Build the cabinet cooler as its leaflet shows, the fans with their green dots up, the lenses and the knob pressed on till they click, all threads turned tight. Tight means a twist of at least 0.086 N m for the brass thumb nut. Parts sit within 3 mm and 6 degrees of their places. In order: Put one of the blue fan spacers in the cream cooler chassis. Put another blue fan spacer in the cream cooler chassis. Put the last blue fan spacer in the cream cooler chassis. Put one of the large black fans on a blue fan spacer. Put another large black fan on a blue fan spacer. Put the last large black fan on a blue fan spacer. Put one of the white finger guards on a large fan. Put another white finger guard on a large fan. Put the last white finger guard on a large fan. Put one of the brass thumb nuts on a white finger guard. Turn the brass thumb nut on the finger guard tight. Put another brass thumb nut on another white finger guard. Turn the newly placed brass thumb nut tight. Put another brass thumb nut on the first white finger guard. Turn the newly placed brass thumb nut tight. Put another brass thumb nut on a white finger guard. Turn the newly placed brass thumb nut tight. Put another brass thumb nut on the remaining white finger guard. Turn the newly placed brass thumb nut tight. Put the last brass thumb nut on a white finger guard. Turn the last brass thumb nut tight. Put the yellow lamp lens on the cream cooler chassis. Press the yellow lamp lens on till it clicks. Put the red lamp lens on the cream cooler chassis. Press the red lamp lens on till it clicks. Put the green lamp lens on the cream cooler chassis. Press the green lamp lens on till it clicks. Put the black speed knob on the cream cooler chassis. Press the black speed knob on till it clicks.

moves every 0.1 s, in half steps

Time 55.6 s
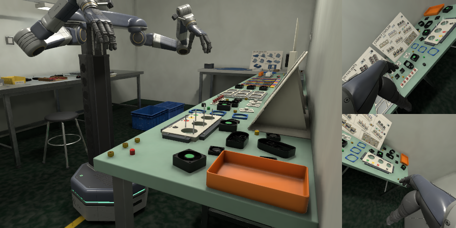C514 R438495483500600500571500430096t515488623i521606624m504606625r487607622l472604602e356490505 L534498581500600500429500570096t515512623i521394624m504394625r487393622l472396602e520491665

R499498502 L499498502
hold
Li501500500r500511501l500502501
Li502500500m501500500r500542494l502524507
Li502500500m502500500r502564467l506554496
Lr503552448l507562468
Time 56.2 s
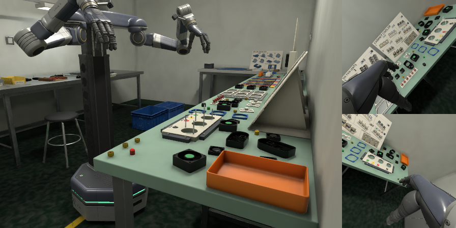C514 R438495483500600500571500430096t515488623i521606624m504606625r487607622l472604602e356490505 L534498581500600500429500570096t515512623i523395624m505394625r488436614l474422609e520491665

Lr502524453l504539454
Li501500500l502512463
Lr500500493l500499483
Lr500500498
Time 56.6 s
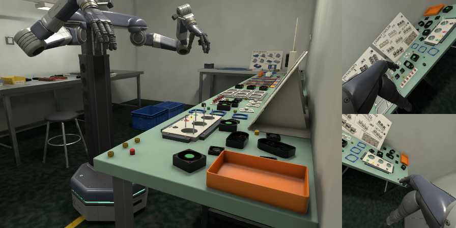C514 R438495483500600500571500430096t515488623i521606624m504606625r487607622l472604602e356490505 L534498581500600500429500570096t515512623i524395624m506394625r490460568l478461562e520491665

Lr500500498
Ri501500500r500489501l500498501 Ll501500499
Ri502500500m501500500r500458494l502476507
Rm502500500r502436467l506446496
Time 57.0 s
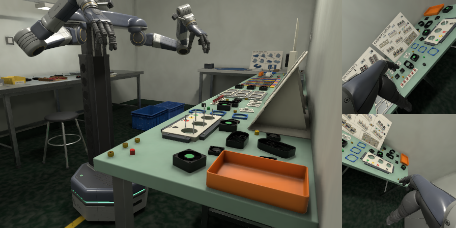C514 R438495483500600500571500430096t515488623i522605624m504606625r487578620l473590608e356490505 L534498581500600500429500570096t515512623i524395624m506394625r490460566l479461560e520491665

Rm502500500r503448447l507438468
Ri501500500r502475456l504461454
Rl502488462
Rl500500484
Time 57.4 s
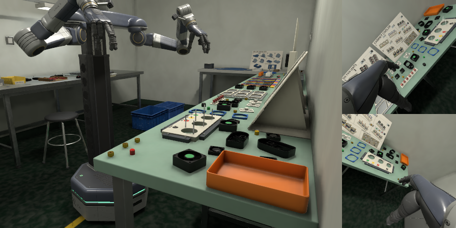C514 R438495483500600500571500430096t515488623i524605624m506606625r490539571l478539563e356490505 L534498581500600500429500570096t515512623i524395624m506394625r490460566l479461560e520491665

Rr500501495l501500495
B502498501
B507494503
Rl500501499 B513489506
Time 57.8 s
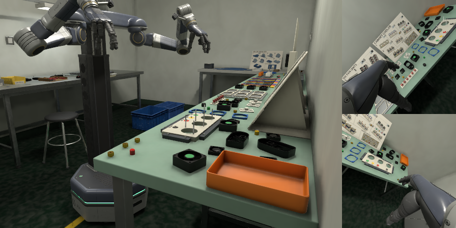C514 R439494481500600500572500430096t515488623i524605624m506606625r490540567l479538560e357490503 L535498580500600500428500570096t515512623i524395624m506394625r490460566l479461560e520491663

B520483510
B527477513
B533472515
B538468518
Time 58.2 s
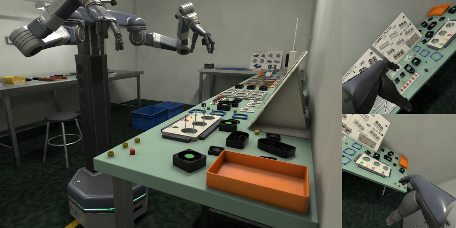C514 R447495466500600500574500433096t515488623i524605624m506606625r490540566l479539560e363490487 L539498569500600500426500567096t515512623i524395624m506394625r490460566l479461560e520491653

B542465520
B546462522
B549460523
B551458524
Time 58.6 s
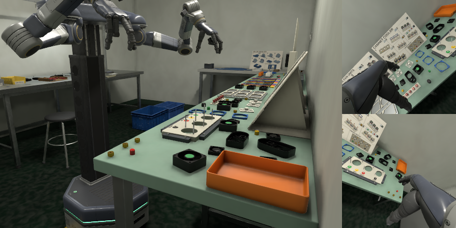C514 R461495443500600500579500439096t515488623i524605624m506606625r490540566l479539560e376490460 L546498552500600500421500561096t515512623i524395624m506394625r490460566l479461560e521491636

B552457525
B553456525
B552457524
B551458524
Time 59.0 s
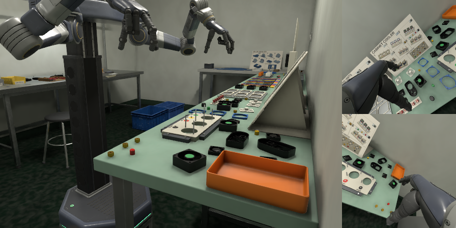C514 R478495418500600500583500445096t515488623i524605624m506606625r490540566l479539560e392490428 L555498533500600500417500555096t515512623i524395624m506394625r490460566l479461560e523491615

B548460523
B545463521
B541466519
B536470517
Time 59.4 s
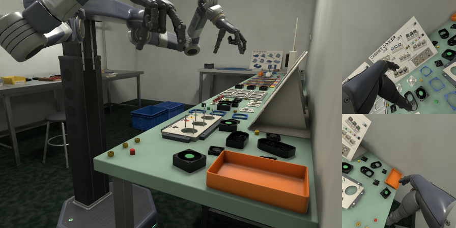C514 R495495399500600500587500450096t515488623i524605624m506606625r490540566l479539560e408490403 L563498518500600500413500550096t515512623i524395624m506394625r490460566l479461560e527491598

B530475515
B524480512
B518484509
B511490505
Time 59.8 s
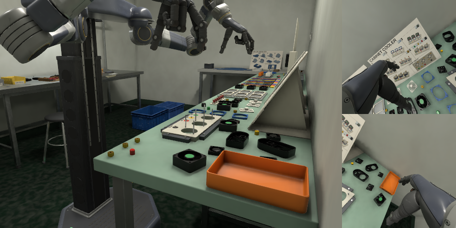C514 R504495389500600500588500453096t515488623i524605624m506606625r490540566l479539560e418490389 L568498511500600500412500547096t515512623i524395624m506394625r490460566l479461560e529491588

B505496502
hold
L498500506
hold
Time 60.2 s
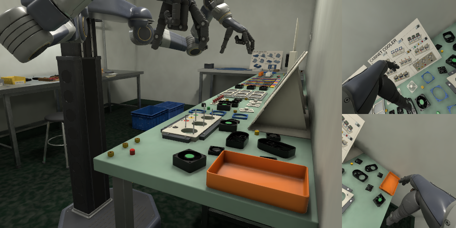C514 R504495389500600500588500453096t515488623i524605624m506606625r490540566l479539560e419490387 L568498512500600500412500547096t515512623i524395624m506394625r490460566l479461560e530491587

hold
hold
hold
hold
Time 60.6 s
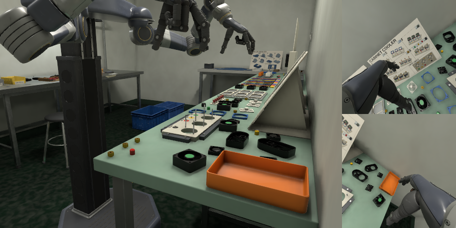C514 R504495389500600500588500453096t515488623i524605624m506606625r490540566l479539560e420490387 L568499511500600500412500547096t515512623i524395624m506394625r490460566l479461560e530491587

hold
R499502502 L499502502
R499516502e503516499 L499516502e501516498
R497532501e503534499 L497532501e501534498
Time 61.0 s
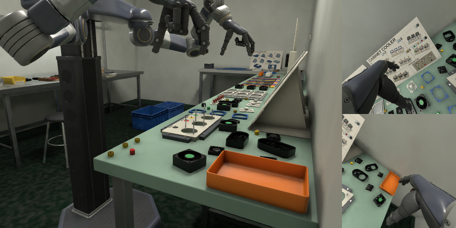C514 R504498389500600500588500453096t515488623i524605624m506606625r490540566l479539560e419492387 L568502511500600500412500547096t515512623i524395624m506394625r490460566l479461560e530493587

R497540501e503544499 L497542501e502544497
R499540502e503542499 L500540500e502542497
R499534502e503536499 L499534502e501536498
R499518502 L497518501
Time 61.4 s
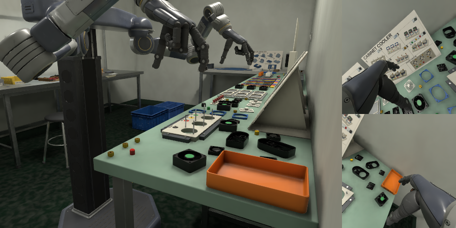C514 R504506389500600500588500453096t515488623i524605624m506606625r490540566l479539560e420501387 L568510511500600500412500547096t515512623i524395624m506394625r490460566l479461560e530502587

hold
R497500501
hold
L499500502
Rt500501500i500499500m500499500 Lt500499500i500501500m500501500
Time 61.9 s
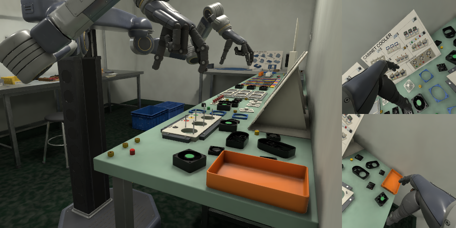C514 R504506389500600500588500453096t515488623i524605624m506606625r490540566l479539560e420502387 L568510511500600500412500547096t515512623i524395624m506394625r490460566l479461560e530502587

R486514495t500509501i500488501m500491500 L499512494t500491501i500512501m500509500
R464536485t500512501i500485501m500488500 L502534482500498500500t500488501i500515501m500512500
R446554476t500514501m500488500 L504554469500496500500t500486501m500512500
R436566469t500504500m500495500 L505568460500494500500t500496500m500505500
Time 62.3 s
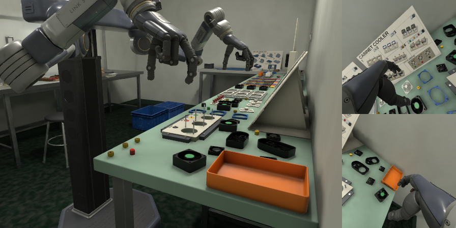C514 R497514386500600500588500453078t515500624i524591625m506595625r490540566l479539560e412509388 L569517507499600500411500545079t515500624i524409625m506405625r490460566l479461560e530506585

R430572467t500504500m500495500 L506574458500494500500t500496500m500505500
R429574469t500504500i500498500m500498500e425562536 L509576458499494497500t500496500i500503500m500503500l500500499e500532476
R432572468t500509500i500495500m500496500r500500498l500500498e429558541 L509576458499494497500t500491501i500505501m500505500r500499498l500500498e501530474
R434572469t500503500i500499500m500499500r500500499l501500500e437558547 L506576458500494500500t500499500i499500500m500501500r500499500l500500499e500532471
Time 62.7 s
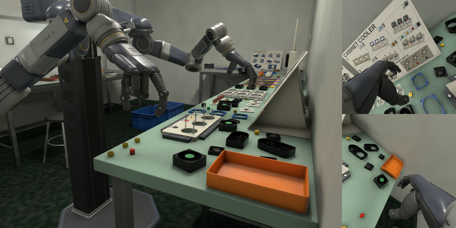C514 R482530378500600500588500453069t515505624i524588625m506591625r490540566l479539559e395523396 L571534497500600500409500541069t515495625i524412626m506410625r490460565l479461559e530514579

R445564475t500498500i500501500r501500500 L506570463500494500500i500498500r500500501l500500501e497532472
R461552483i500503500r500500501l500500501 L506562470498494499500e496528478
R477534491 L503544481498496499500
R491514499 L500524493
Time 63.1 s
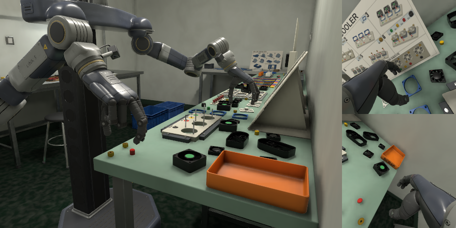C514 R473542374500600500588500453071t515504624i524590625m506590625r490540566l479539559e387532405 L573548490500600500407500537071t515496624i524410626m506410625r490460566l478461560e530519574

hold
L498502503
hold
hold
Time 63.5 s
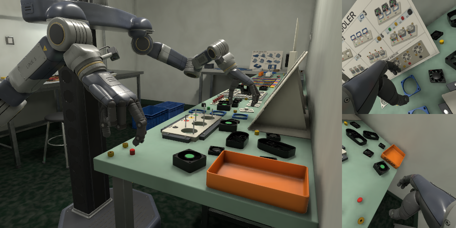C514 R473542374500600500588500453071t515504624i524590625m506590625r490540566l478539560e387532405 L573549490500600500407500537071t515496624i524410626m506410625r490460566l478461560e529520574

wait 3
R496496502
L498498503
hold
hold
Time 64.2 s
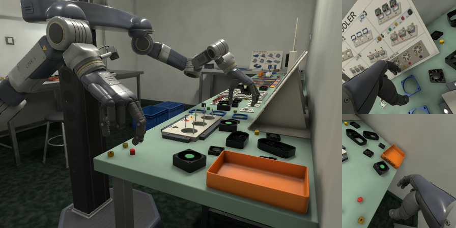C514 R473542374500600500588500453071t515504624i524590625m506590625r490540566l478539560e387532405 L572549490500600500407500537071t515496624i524410626m506410625r490460566l478461560e529520574

L499502502
L496520499
L491538496
L493546496
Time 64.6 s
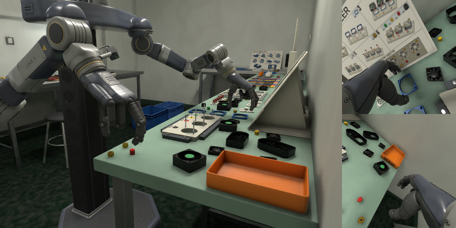C514 R473542374500600500588500453071t515504624i524590625m506590625r490540566l478539560e387532405 L571555490500600500407500537071t515496624i524410626m506410625r490460566l478461560e528523574

L496544499
L497534501
L499522502e496504502
L499510502
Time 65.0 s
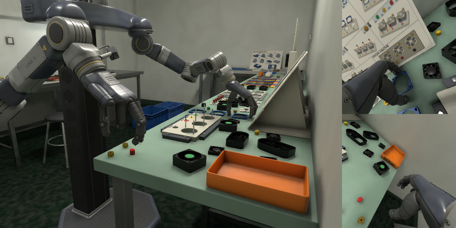C514 R473542374500600500588500453071t515504624i524590625m506590625r490540566l478539560e387532405 L571561489500600500407500537071t515496624i524410626m506411625r490460566l478461560e526526574

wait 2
Lm501500500
Lt500496500i500503500m500504500
Lt500495500i500504500m500505500
Lt500495500i500504500
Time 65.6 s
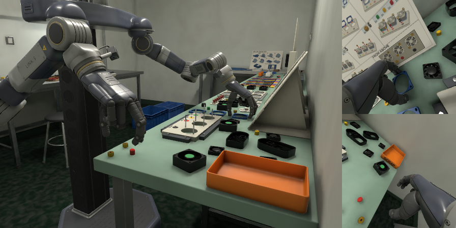C514 R473542374500600500588500453071t515504624i524590625m506590625r490540566l478539560e387532405 L571561489500600500407500537065t515492624i524413626m506412625r490460566l478461560e526526574

Lt500495500i500504500m500505500
Lt500495500i500504500m500505500
Li500505500
Lt500501500i500500499m500505501
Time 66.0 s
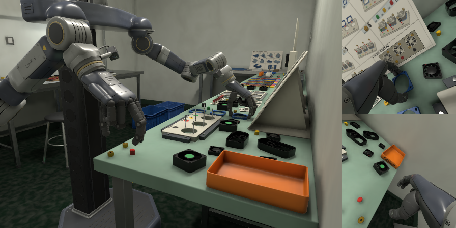C514 R473542374500600500588500453071t515504624i524590625m506590625r490540566l478539560e387532405 L571561489500600500407500537058t515489624i524417626m506415625r490460566l478461560e526526574

Li500499500
Lm500505500
Lm500505500
Lm500505500
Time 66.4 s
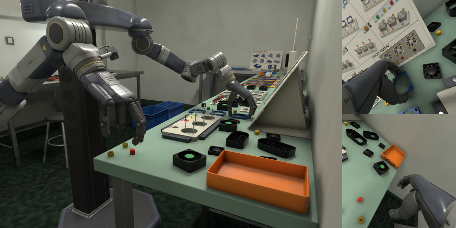C514 R473542374500600500588500453071t515504624i524590625m506590625r490540566l478539560e387532405 L571561489500600500407500537060t515491624i524415626m506417625r490460566l478461560e526526574

Lt500496500i500502500m500501500r500500499l500500499
Lt500491500i499504500m500503500r500500497l501500498
Lt500490500m500504499l501500497
Li500504499m500505499r500500497
Li500504500m500506499r500500497l501500497
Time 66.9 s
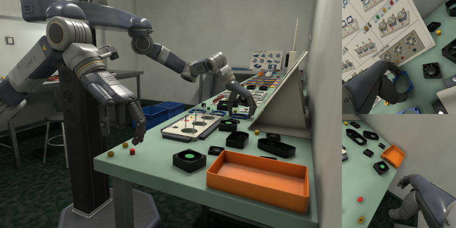C514 R473542374500600500588500453071t515504624i524590625m506590625r490540566l478539560e387532405 L571561489500600500407500537056t515488625i523417625m506417625r490460563l479461557e526526574

Lt500492499r500500497
Lr500500497l501499498
Lr500500497l500500498
L499498502
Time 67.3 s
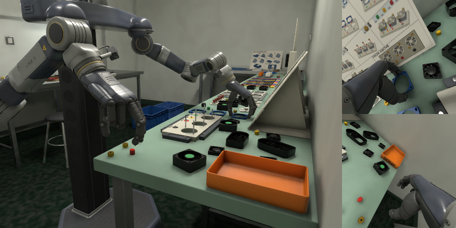C514 R473542374500600500588500453071t515504624i524590625m506590625r490540566l478539560e387532405 L571561489500600500407500537056t515488624i524417626m506417625r490460560l479460554e526526574

L499476502r500499497l500500498
L497448501500502500500
L491430499500504500500
L482424495500504500500r500499499l500499499
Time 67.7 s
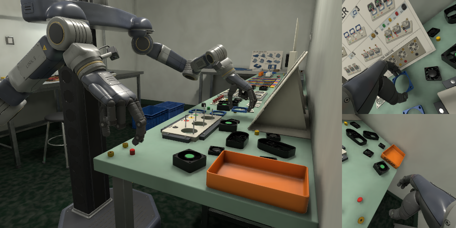C514 R473542374500600500588500453071t515504624i524590625m506590625r490540566l478539560e387532405 L571552489500600500408500539056t515489624i524417626m506418625r490459557l479460552e528522574

L462434484500504500500e520464485
L442448475500504500500
L425468468500506500500r499499499l500499499
L412484462500506500500
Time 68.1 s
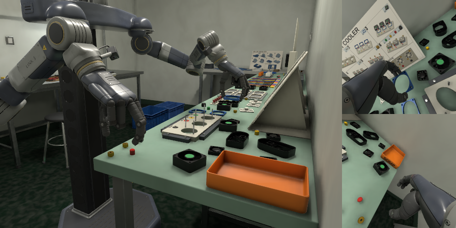C514 R473542374500600500588500453071t515504624i524590625m506590625r490540566l478539560e387532405 L559540484500600500409500542056t515489624i524418626m506418625r490458557l478459552e532517569

L407496459500504500500e510496453
L410500461500504500500
L425504468502506501500
L441510477
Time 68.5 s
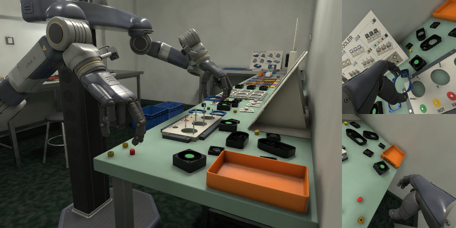C514 R473542374500600500588500453071t515504624i524590625m506590625r490540566l478539560e387532405 L540540475500600500411500545056t515489624i524418626m506418625r490458556l478459551e533517559

L467510488
L489506498
hold
L499500502
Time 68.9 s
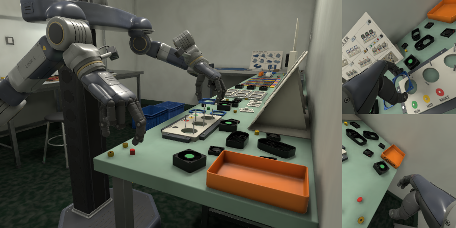C514 R473542374500600500588500453071t515504624i524590625m506590625r490540566l478539560e387532405 L536542473500600501411500546056t515489624i524418626m506418625r490458556l478459551e533518556

L499500502
hold
hold
L499504502
L497508501
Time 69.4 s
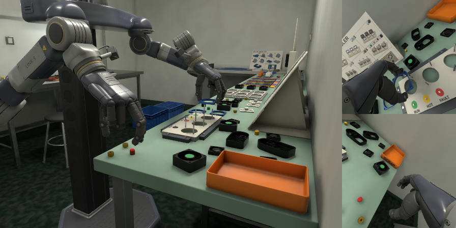C514 R473542374500600500588500453071t515504624i524590625m506590625r490540566l478539560e387532405 L536542473500600501411500546056t515489624i524418626m506418625r490458556l478459551e533518556

L499510502
L499510502
L499508502
hold
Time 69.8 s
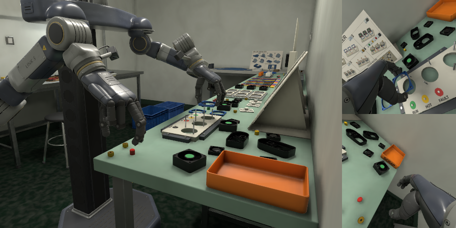C514 R473542374500600500588500453071t515504624i524590625m506590625r490540566l478539560e387532405 L535545473500600501411500546056t515489624i524418626m506418625r490458556l478459551e532520556

hold
hold
L501500503
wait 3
L498504503498502499500
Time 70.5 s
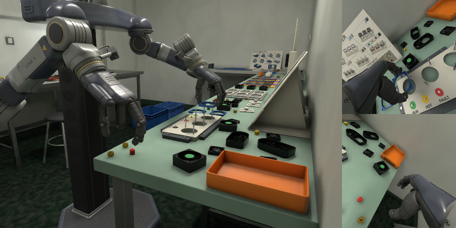C514 R473542374500600500588500453071t515504624i524590625m506590625r490540566l478539560e387532405 L536545473500600500411500546056t515489624i524418626m506418625r490458556l478459551e532520556

L498508503
L499510504
L499508504
hold
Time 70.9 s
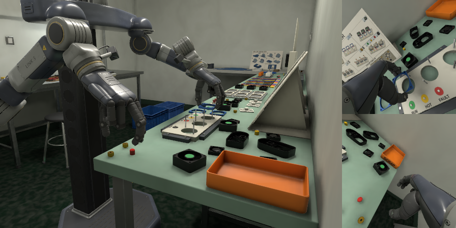C514 R473542374500600500588500453071t515504624i524590625m506590625r490540566l478539560e387532405 L535547473500600500412500547056t515489624i524417626m506418625r490458556l478459551e532521558

L499500502
hold
hold
L499516502e498506506
L499534502e495512511
